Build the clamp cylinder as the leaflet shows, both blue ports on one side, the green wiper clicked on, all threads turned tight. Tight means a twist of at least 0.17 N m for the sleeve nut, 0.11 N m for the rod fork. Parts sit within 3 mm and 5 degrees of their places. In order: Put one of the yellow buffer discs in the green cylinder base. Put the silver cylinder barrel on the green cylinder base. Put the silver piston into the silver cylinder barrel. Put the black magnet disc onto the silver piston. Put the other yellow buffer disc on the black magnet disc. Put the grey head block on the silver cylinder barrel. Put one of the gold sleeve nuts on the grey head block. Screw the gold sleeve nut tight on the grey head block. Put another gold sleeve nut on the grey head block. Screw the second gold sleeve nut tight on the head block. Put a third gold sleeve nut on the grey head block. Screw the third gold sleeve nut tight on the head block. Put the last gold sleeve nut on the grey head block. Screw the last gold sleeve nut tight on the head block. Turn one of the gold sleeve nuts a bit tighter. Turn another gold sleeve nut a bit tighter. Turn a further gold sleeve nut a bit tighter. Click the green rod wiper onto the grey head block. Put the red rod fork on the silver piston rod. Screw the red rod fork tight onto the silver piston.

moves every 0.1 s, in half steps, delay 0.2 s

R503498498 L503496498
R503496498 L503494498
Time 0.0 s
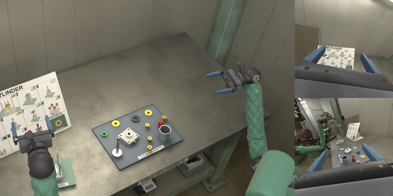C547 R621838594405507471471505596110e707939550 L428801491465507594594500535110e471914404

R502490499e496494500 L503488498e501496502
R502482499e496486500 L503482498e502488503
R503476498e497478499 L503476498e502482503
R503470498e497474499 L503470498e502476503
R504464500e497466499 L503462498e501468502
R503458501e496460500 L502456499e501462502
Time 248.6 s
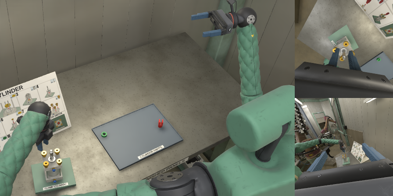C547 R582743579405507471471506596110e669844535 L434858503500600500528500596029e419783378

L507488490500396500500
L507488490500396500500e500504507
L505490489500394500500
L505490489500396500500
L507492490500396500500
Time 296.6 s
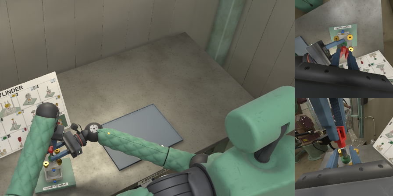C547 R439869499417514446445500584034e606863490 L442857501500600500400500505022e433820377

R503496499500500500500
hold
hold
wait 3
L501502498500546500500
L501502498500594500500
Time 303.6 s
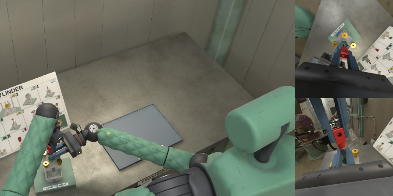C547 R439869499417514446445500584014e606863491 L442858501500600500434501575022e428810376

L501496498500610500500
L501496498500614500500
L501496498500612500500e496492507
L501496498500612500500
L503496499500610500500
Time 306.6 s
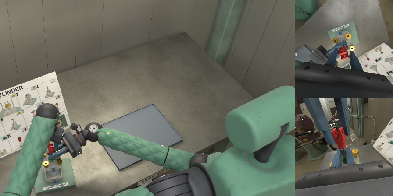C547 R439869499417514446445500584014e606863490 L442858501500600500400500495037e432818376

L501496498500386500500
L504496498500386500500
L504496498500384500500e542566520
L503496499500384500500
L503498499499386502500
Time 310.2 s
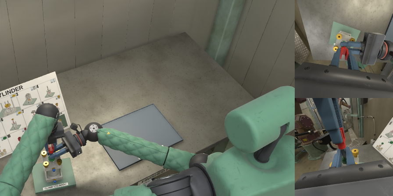C547 R439869499417514446445500584014e606863491 L442858501500600499597500526035e423799377

hold
hold
L504496498502454501500
L504496498502408501500
L501498498500392500500
L501496498500394500500
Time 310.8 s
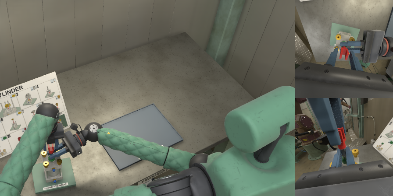C547 R439869499417514446445500584014e606863490 L442858501500600500588500547037e424800376

L503496499500390500500e513534506
L504496498500390500500
L504498498500388500500
L503496499499388502500
L503496499500386500500
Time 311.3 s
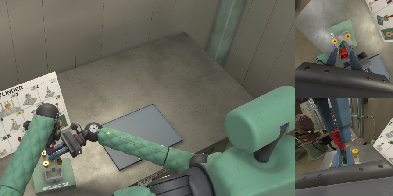C547 R439869499417514446445500584014e606863490 L442858501500600500497500600037e426806376

L503496499500386500500
L502498497498386499500
L501496498500386500500
L503496499500382500500e522548510
L503498499500384500500
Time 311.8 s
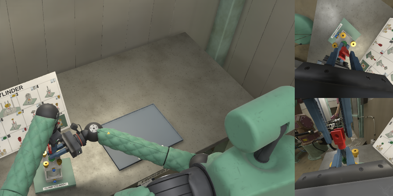C547 R439869499417514446445500584014e606863490 L442858501500600500411500546037e429813376

L503498499499386502500
L503496499499388502500
L504496498500386500500
L504496498500384500500e537562517
L503498499500386500500
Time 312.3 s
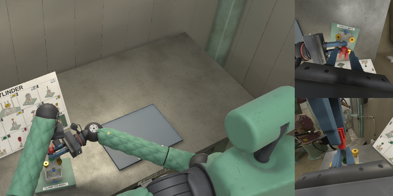C547 R439869499417514446445500584014e606863490 L442858501500600500412500453037e436825377

L503498499500388500500
L503496499500384500500
L504498498499388502463
L504498498499420502500
L503496499499462502500
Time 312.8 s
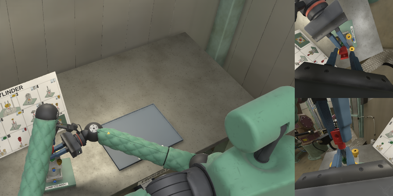C547 R439869499417514446445500584014e606863491 L442858501500600500499500400037e448842381

hold
L501496498
hold
hold
L503496499500548500500
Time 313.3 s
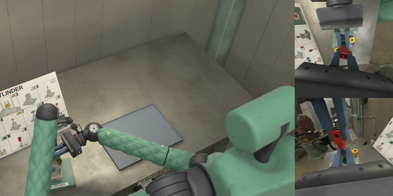C547 R439869499417514446445500584014e606863490 L442858501500600500525500403022e450845382

L503496499500596500500
L501496498500616500500
L503496499502616501500
L503496499502618501500
L503496499502618501500
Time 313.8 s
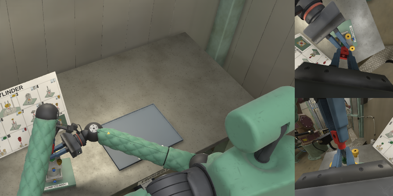C547 R439869499417514446445500584014e606863491 L442859501501600500441500419022e440832378

L503496499502616501500
L503496499502614501500
L503496499502614501500
L503496499502616501500
L503496499502614501500
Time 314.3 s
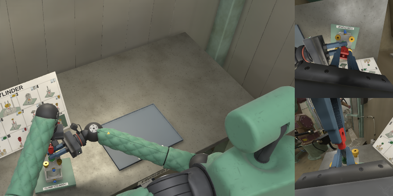C547 R439869499417514446445500584014e606863491 L442859501500600500400500503022e431817376

L501496498500614500500
L501496498500616500500
L501496498502616501500
L503496499502614501500
L503496499500612500500
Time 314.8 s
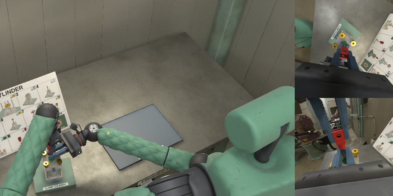C547 R439869499417514446445500584014e606863491 L442859501500600500454500589022e427808376

L503496499500612500500
L501496498500610500500
L501496498500610500500
L501496498500610500500
L503496499500608500500
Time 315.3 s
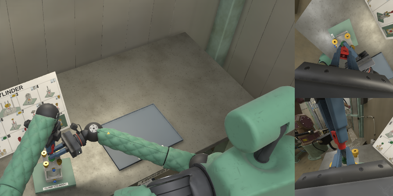C547 R439869499417514446445500584014e606863491 L442859501500600499553500585022e424801376

L503496499500608500515
L503496499500580500500
L503496499500540500500
hold
hold
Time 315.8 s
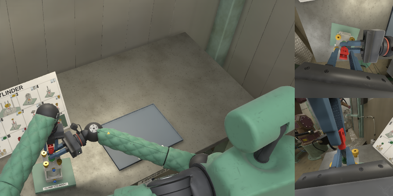C547 R439869499417514446445500584014e606863490 L442859501500600499597500523037e423798377

hold
L503496499500454500500e507520504
L503496499502408501500
L502498497500390500500
L502496497500390500500
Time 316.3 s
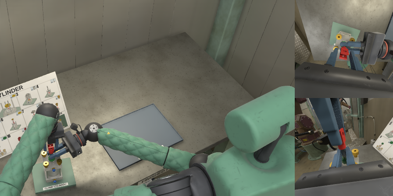C547 R439869499417514446445500584014e606863490 L442859501500600500585500553037e424800376

L503496499500390500500
L503496499500392500500
L503498499500388500500
L504498498499388502500
L504496498499386502500e516540508
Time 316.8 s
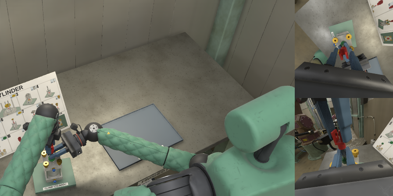C547 R439869499417514446445500584014e606863490 L442859501501600500498500600037e426805376

L501496498500384500500
L503496499500384500500
L501496498500384500500
L503496499500384500500
L504498498500386500500
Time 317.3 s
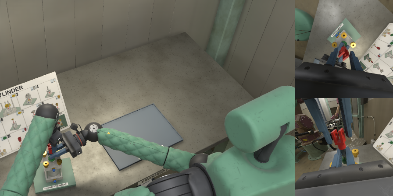C547 R439869499417514446445500584014e606863490 L442859501500600500412500547037e429813376

L503496499500386500500
L503496499500386500500e529556514
L503496499499386502500
L504498498497384501500
L503496499500384500500
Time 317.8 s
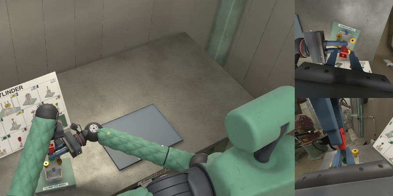C547 R439869499417514446445500584014e606863490 L442859501500600500417500445037e436825377

L503498499500386500500
L503498499500388500500
L504498498499386502463
L504496498499420502500
L503496499500464500500
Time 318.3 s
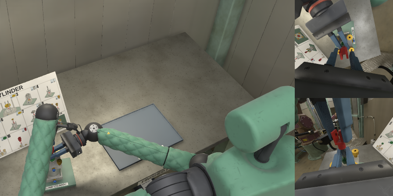C547 R439869499417514446445500584014e606863490 L442859501500600500508500400037e447841381

hold
hold
hold
L503498499501548503500
L503498499501596503500
L501498498500616500500
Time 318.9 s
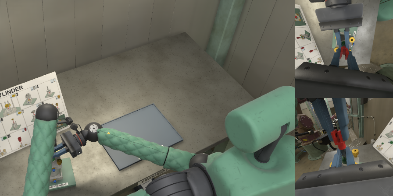C547 R439869499417514446445500584014e606863490 L442859501500600500520500402022e447841381

L501498498500614500500
L503498499500614500500
L503498499502616501500
L503498499502618501500
L503498499502616501500
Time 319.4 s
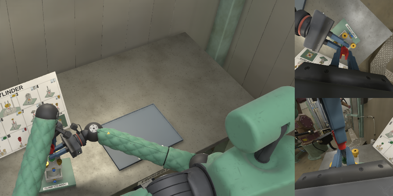C547 R439869499417514446445500584014e606863491 L442859501500600500425500434022e435824377

L503498499502616501500
L501498498500614500500
L501498498500616500500
L503498499502616501500
L504498498502616501500e491480506
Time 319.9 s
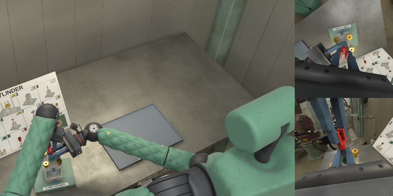C547 R439869499417514446445500584014e606863491 L442859501501600500406501535022e429812376

L503498499502614501500
L501498498500614500500
L501498498500610500500
L503498499500608500500
L503498499502608501500
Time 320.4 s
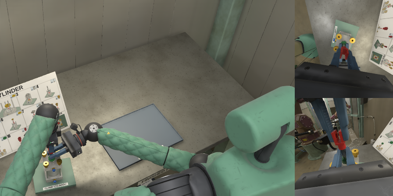C547 R439869499417514446445500584014e606863491 L442859501500600500486500599022e426805376

L501498498502610501500
L501498498500610500500
L503498499500610500500
L503498499500610500515
L503498499500582500500
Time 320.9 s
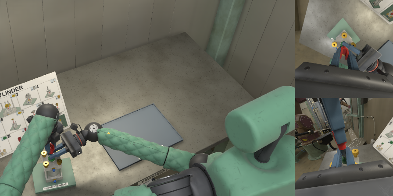C547 R439869499417514446445500584014e606863490 L442859501500600500576500564022e424799376

L501498498500536500500
hold
L503494499
hold
hold
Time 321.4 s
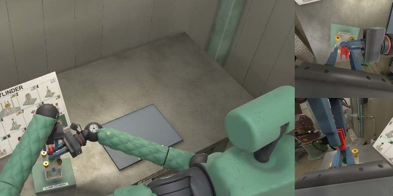C547 R439869499417514446445500584014e606863490 L442859501500600499597500522037e423798377

L504496498502492501500
L504496498502454501500
L503496499500414500500
L503498499500394500500
L503498499500392500500
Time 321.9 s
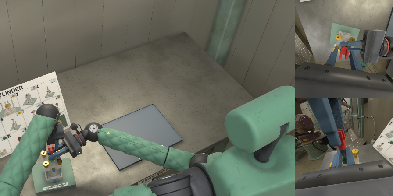C547 R439869499417514446445500584014e606863490 L442859501500600500585500553037e424799376

L501496498500390500500
L502496497500390500500e513534506
L504496498500390500500
L506498499500388500500
L503496499499384502500
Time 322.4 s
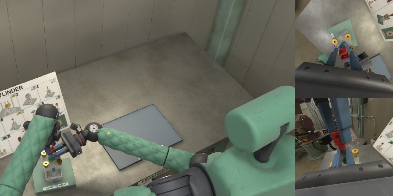C547 R439869499417514446445500584014e606863490 L442859501500600500511500599037e426805376

L501496498499386502500
L503496499500386500500
L503498499500386500500
L503496499500384500500
L504496498500386500500
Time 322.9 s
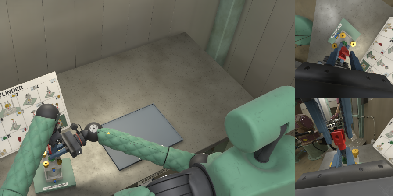C547 R439869499417514446445500584014e606863490 L442859501500600500418500557037e429812376

L501496498500384500500
L503498499500384500500e530556512
L503496499500386500500
L504498498500388500500
L503496499500386500500
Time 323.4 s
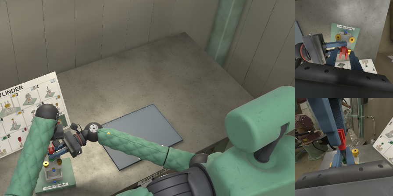C547 R439869499417514446445500584014e606863490 L442859501500600500411500455037e435824377

L503498499499386502500
L503496499499386502500
L504498498500386500463
L504496498500418500500
L501496498499466502500
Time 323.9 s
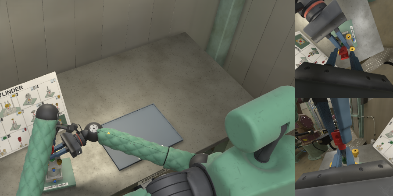C547 R439869499417514446445500584014e606863490 L442859501500600500497500400037e446840380

L501496498
L501496498500500500500
hold
hold
hold
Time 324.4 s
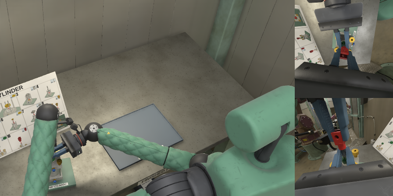C547 R439869499417514446445500584014e606863491 L442859501500600500523500403022e448842381

L503496499500546500500
L503498499500590500500
L501498498500608500500
L503498499502610501500
L503498499502610501500
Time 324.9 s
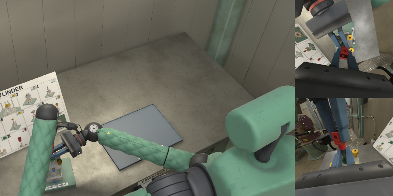C547 R439869499417514446445500584014e606863490 L442859501500600500471500404022e441833379

L503496499502610501500
L503496499500612500500
L503496499502610501500
L503496499502610501500
L501496498502610501500
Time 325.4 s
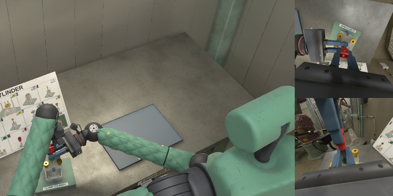C547 R439869499417514446445500584014e606863490 L442859501501600500403500475022e433819376

L501496498502608501500
L503496499502608501500
L503496499500610500500
L503496499500612500500
L501496498502610501500
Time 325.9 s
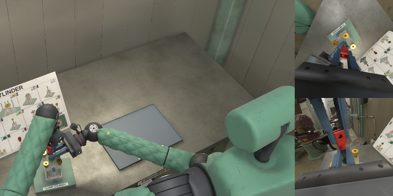C547 R439869499417514446445500584014e606863490 L442859501500600500428501569022e428809376

L502496497502608501500e494488506
L503496499500610500500
L503496499500612500500
L501496498500610500500
L503496499502604501500
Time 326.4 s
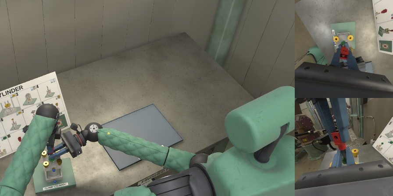C547 R439869499417514446446500584014e606863490 L442859501500600499530500595022e425803376

L503496499502566501500
L503496499500524500500
hold
hold
L503496499500532500500
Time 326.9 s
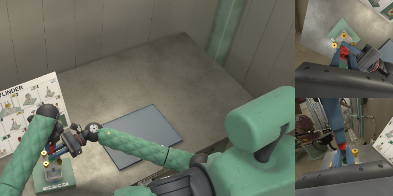C547 R439869499417514446446500584014e606863490 L442859501500600500565500576022e424801376

L503496499500564500500
L503496499500574500500
L503496499500570500500
L503496499500544500500
hold
